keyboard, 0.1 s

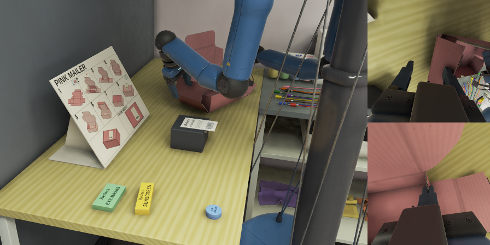R 199 556 1628, -53 70 48, 67 0 74, 2. L 10 511 1379, 28 91 31, 61 -42 67, 70. Base. Camera 617, 1 43 90, 100 -3 0

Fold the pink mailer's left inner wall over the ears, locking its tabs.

R> x2 L> d12 f2 w12 i2 l2
